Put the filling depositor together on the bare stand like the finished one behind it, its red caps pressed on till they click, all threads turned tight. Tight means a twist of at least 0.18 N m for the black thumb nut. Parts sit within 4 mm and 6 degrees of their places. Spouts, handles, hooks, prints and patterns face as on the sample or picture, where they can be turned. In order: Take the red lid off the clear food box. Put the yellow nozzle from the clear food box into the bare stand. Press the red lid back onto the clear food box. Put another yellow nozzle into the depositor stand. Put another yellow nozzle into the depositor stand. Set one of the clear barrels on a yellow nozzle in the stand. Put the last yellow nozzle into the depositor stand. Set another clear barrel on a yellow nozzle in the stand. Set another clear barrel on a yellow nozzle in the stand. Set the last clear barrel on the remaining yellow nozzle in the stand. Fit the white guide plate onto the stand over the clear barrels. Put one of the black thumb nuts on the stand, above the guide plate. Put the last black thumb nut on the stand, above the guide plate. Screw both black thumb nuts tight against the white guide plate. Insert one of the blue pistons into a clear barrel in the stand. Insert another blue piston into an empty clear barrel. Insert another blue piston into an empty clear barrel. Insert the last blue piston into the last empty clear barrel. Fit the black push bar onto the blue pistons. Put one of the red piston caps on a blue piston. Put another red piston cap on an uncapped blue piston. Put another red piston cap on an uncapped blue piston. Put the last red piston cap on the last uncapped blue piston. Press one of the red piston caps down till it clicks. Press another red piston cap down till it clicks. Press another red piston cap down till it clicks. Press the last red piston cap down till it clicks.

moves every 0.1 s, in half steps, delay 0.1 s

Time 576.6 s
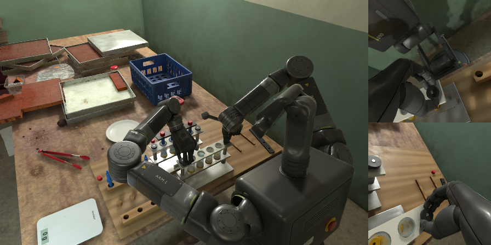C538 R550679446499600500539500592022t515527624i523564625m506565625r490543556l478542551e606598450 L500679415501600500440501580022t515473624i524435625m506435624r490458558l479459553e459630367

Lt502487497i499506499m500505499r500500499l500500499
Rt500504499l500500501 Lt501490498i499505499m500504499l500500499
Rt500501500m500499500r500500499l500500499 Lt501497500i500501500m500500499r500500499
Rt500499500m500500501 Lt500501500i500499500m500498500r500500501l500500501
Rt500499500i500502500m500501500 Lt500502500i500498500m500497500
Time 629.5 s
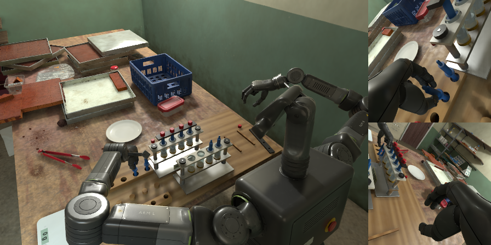C538 R579654483467594506407466516035t515521625i523572625m506572625r490540566l479539560e682634438 L447697423500600505496505400013t515468624i524440625m506439625r490460566l479461560e446629322

Lt501485495i499508497m500506497r500500499l500500499
Lt503473488i497514494m499512494r500500497l501500497
Lt502481493i498510496m500508496
Lt503482493i498511496m500508497r500500497l501499497
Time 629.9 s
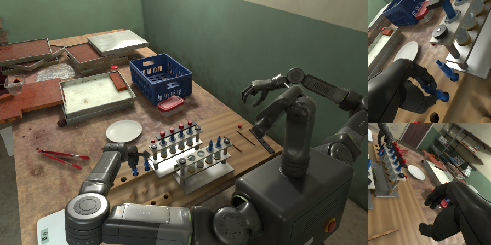C538 R579654483467594506407466516035t515521625i523572625m506572625r490540566l479539560e682634438 L447697423500600505496505400006t515463623i524442625m506442624r490460565l479461559e446629322

Lt503481492i498512495m500508496r500500497l501500497
Lt503482493i498511496r500500497l500500498
Lt502484494m500507497r500500497l500500498
Lt502485494i498510496r500499497l500500498
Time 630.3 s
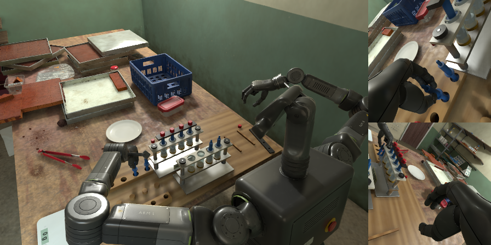C538 R579654483467594506407466516035t515521625i523572625m506572625r490540566l479539560e682634438 L447697423500600505496505400006t515463623i524442625m506442624r490460561l479460555e446629322

Lt502485495i498509497l500499498
L501486497t502487495m500506497r500499498l500499498
L501468497i498508497
L501444497t502487496m499505498r499499499l500499499
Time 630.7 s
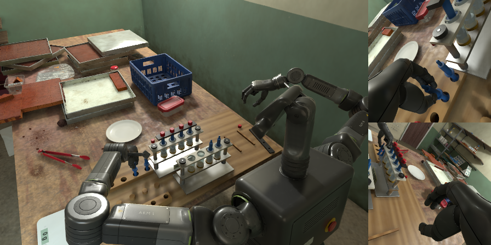C538 R579654483467594506407466516035t515521625i523572625m506572625r490540566l479539560e682635438 L447696423500600505496505400007t515464623i524442625m506442624r490459558l479459553e446629322

L505422498r499499499l500499499e508472492
L514406498
L529396500t503487495r500499499
L544400500
